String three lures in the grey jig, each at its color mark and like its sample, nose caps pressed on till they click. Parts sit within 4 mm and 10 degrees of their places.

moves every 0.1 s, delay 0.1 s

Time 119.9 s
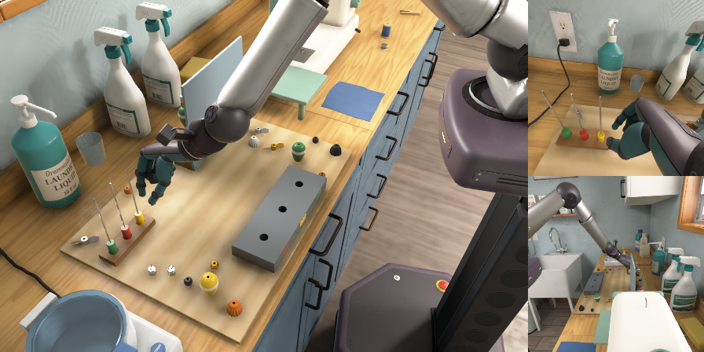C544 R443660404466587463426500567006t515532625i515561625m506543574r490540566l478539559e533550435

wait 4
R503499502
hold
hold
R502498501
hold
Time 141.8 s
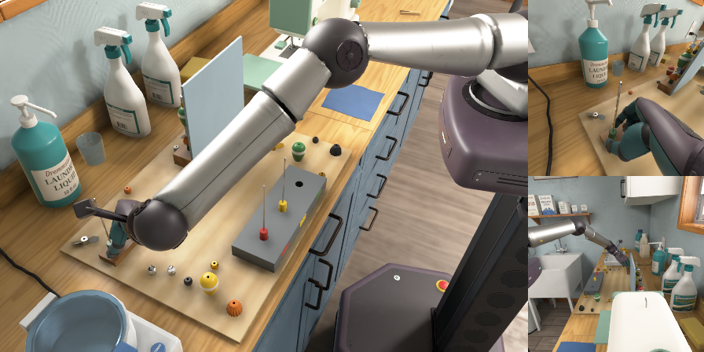C544 R430669381450587493486500599008t515530625i515564625m507544574r490540566l479539560e526583402

Rt500505500i500496500
Rt500505500i500496500
Rt500502499i500498499
Rt501506498i501494498m500500498r500501498l500500498
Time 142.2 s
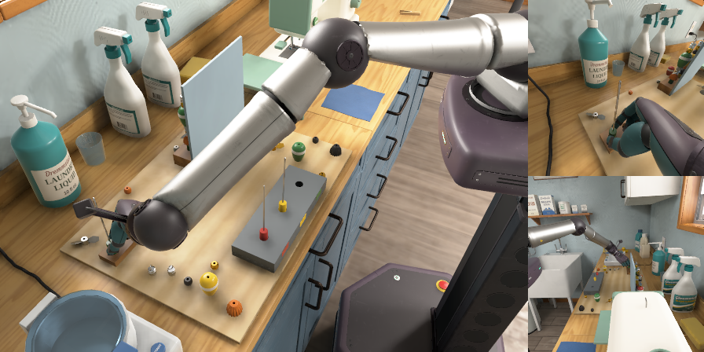C544 R430669381450586493486500599004t515534625i515561626m507544574r490540566l479539560e526583402

Rt501507497m500500497r500500497
R501498501t501508498i501493498m500500497l500500497
R502492501m500500497r500500497
R503484501m500500497r500500497l501500498
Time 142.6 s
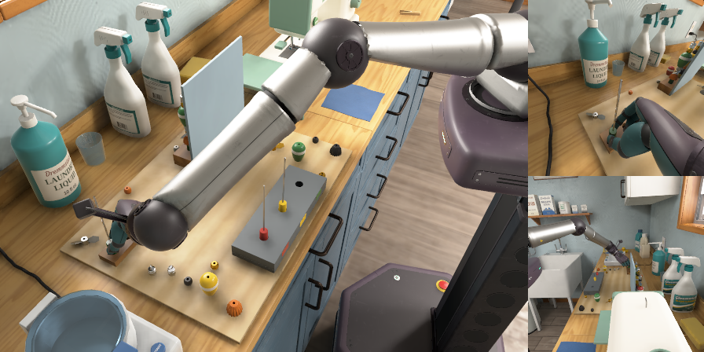C544 R430669381450587493486500599003t515535624i515561625m507544571r490540563l479539557e526583402

R506474504m500500497r500500497l501501498
R511466508
R522464515m500500497r500501498l500500498
R533465521
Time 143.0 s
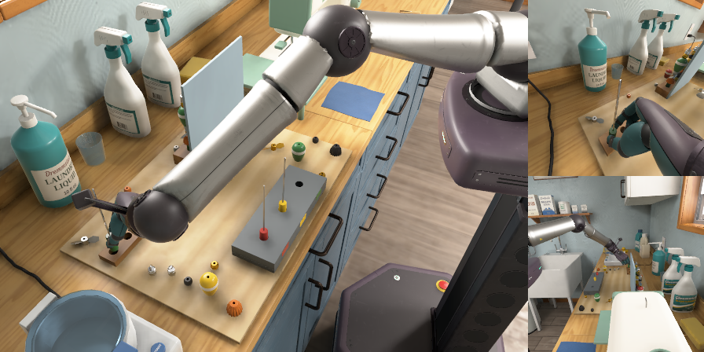C544 R432662382450586493486500599003t515535624i515561625m507544568r491540560l479540555e526573405

R546471530m500500497r499501498l500500498e515438524
R555478535
R561483540
R563486541t500506498r500501499l500501499
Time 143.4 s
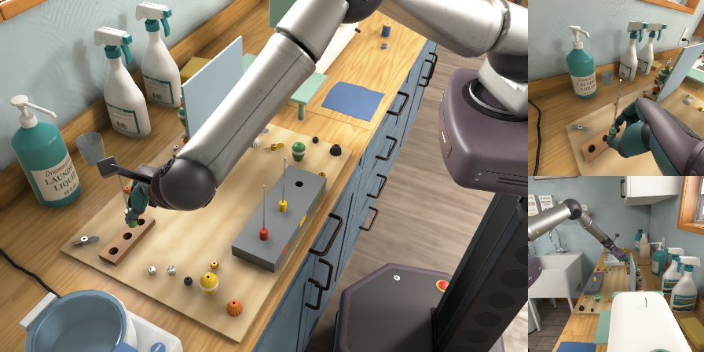C544 R444653390450586493486500599003t515535624i515561625m507544565r490541558l479540553e532554413

R565487540
R566488539500501499500
R567488537
R568488536
